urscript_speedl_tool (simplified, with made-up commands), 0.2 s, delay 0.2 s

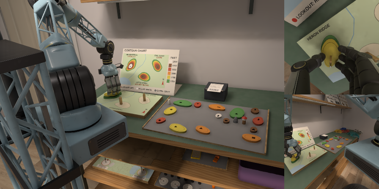R -250 588 1391, -1 100 -2, 47 -1 -88, 41, tips 0 -32 176, 30 28 179, 0 33 179, -30 23 177. Base. Camera 661, -4 42 91, 100 9 0

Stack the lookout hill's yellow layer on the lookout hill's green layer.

speedl(in_tool([0.000, 0.000, 0.000, 0.00, 0.00, 0.00]), a=5)
rq_move(211)
set_thumb([0.000, -0.031, 0.009])
set_index([0.000, 0.025, 0.001])
set_middle([0.000, 0.028, 0.003])
set_ring([0.000, 0.030, 0.008])
set_base([0.000, 0.000, 0.00])
